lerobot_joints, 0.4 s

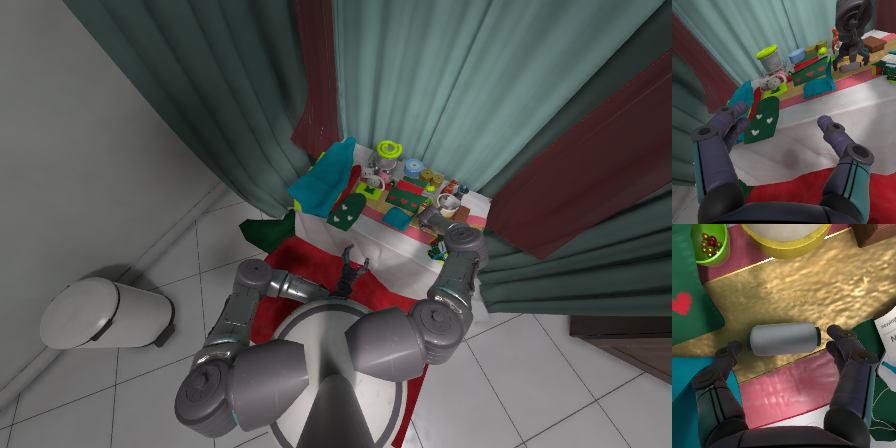R joints 69 56 63 54 70 37 -8, 367 -479 24, 24 -40 -88, -85 -52 0, 70, tips 0 -41 96, 8 40 97, -8 41 97. L joints 64 -3 61 108 -26 81 -16, 263 -146 166, 76 -62 -19, -62 -62 -47, 57, tips 0 34 96, 8 -34 96, -8 -34 97. Torso joints 21. Camera 43 -16 823, 46 -12 -88, -25 -97 0
{"right_j1.pos": 69.2, "right_j2.pos": 55.7, "right_j3.pos": 63.2, "right_j4.pos": 54.4, "right_j5.pos": 69.7, "right_j6.pos": 36.7, "right_j7.pos": -7.6, "right_grip.pos": 84, "right_thumb_x.pos": 0.0, "right_thumb_y.pos": -41.0, "right_thumb_z.pos": 95.6, "right_index_x.pos": 7.6, "right_index_y.pos": 39.8, "right_index_z.pos": 96.9, "right_middle_x.pos": -7.6, "right_middle_y.pos": 40.5, "right_middle_z.pos": 97.0, "left_j1.pos": 63.5, "left_j2.pos": -2.9, "left_j3.pos": 61.3, "left_j4.pos": 108.4, "left_j5.pos": -25.8, "left_j6.pos": 81.3, "left_j7.pos": -15.7, "left_grip.pos": 68, "left_thumb_x.pos": 0.0, "left_thumb_y.pos": 34.2, "left_thumb_z.pos": 95.6, "left_index_x.pos": 7.6, "left_index_y.pos": -33.9, "left_index_z.pos": 96.3, "left_middle_x.pos": -7.6, "left_middle_y.pos": -33.6, "left_middle_z.pos": 96.5, "t1.pos": 20.6}

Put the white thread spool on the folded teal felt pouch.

{"right_j1.pos": 67.4, "right_j2.pos": 53.7, "right_j3.pos": 63.7, "right_j4.pos": 50.1, "right_j5.pos": 72.4, "right_j6.pos": 35.4, "right_j7.pos": -9.9, "right_grip.pos": 79, "right_thumb_x.pos": 0.0, "right_thumb_y.pos": -37.5, "right_thumb_z.pos": 96.6, "right_index_x.pos": 7.6, "right_index_y.pos": 36.8, "right_index_z.pos": 97.0, "right_middle_x.pos": -7.6, "right_middle_y.pos": 38.0, "right_middle_z.pos": 97.0, "left_j1.pos": 63.5, "left_j2.pos": -2.9, "left_j3.pos": 61.3, "left_j4.pos": 108.4, "left_j5.pos": -25.8, "left_j6.pos": 81.3, "left_j7.pos": -15.7, "left_grip.pos": 68, "left_thumb_x.pos": 0.0, "left_thumb_y.pos": 34.1, "left_thumb_z.pos": 95.6, "left_index_x.pos": 7.6, "left_index_y.pos": -34.4, "left_index_z.pos": 96.2, "left_middle_x.pos": -7.6, "left_middle_y.pos": -33.4, "left_middle_z.pos": 96.5, "t1.pos": 20.7}
